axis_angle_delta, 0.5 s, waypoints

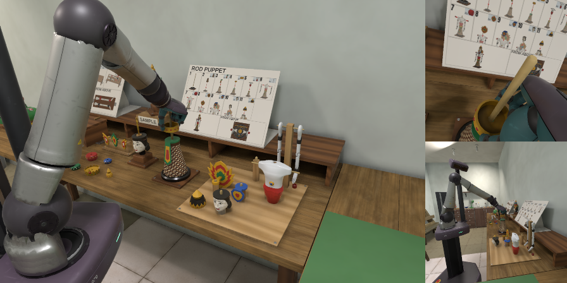R 191 547 209, -24 23 -94, 71 70 0, 34, tips 16 14 124, 15 79 125, 6 45 63, -10 43 56, -22 41 51. Base. Camera 446 -421 592, -10 90 -42, 99 9 -4

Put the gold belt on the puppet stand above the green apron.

position: -0.1 0.0 -3.8; rotation: 0.60 -0.63 -0.50 0.2; gripper: 1.8; thumb: 0.0 1.8 -0.3; index: 0.2 -1.8 -0.3; middle: 0.0 -0.1 0.1; ring: 0.0 0.0 0.0; little: 0.1 -0.1 0.1
